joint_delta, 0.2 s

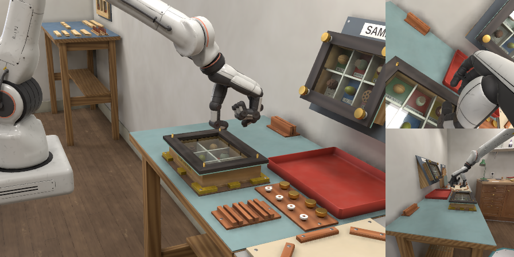R joints 32 10 109 25 39 -67, 602 -232 126, 0 -1 -100, 100 0 0, 23, tips 24 36 155, 24 98 156, 9 62 105, -14 57 94, -30 55 85. Torso joints 469. Base. Camera 24 -1309 555, 37 87 -33, 92 -38 1

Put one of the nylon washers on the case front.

R500500500500500500501t500500500i501500500m500500500r500500500l500500500 B503444500
